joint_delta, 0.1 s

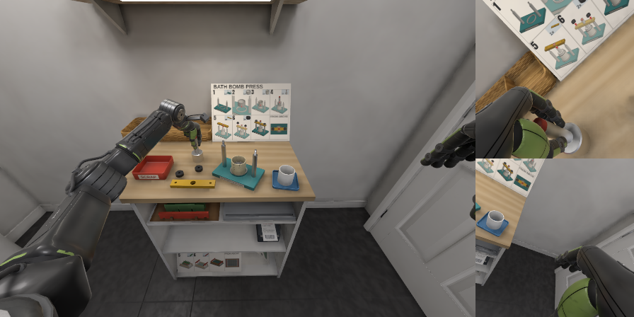R joints 119 61 -73 121 -88 101 -120, 390 -232 303, 0 0 -100, 100 0 0, 96, tips 15 -12 123, 21 106 124, 4 106 125, -13 107 122, -28 104 102. L joints 72 42 -49 60 52 -71 19, 668 400 83, 0 0 -100, -98 -17 0, 11, tips 15 -33 124, 24 -57 125, 6 -60 125, -10 -43 56, -22 -42 51. Torso joints 361. Camera 105 27 494, 76 24 -60, 30 -95 0

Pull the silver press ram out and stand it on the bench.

L500499500498500499499489t500497499i500502499m500502499r500500500l501500501
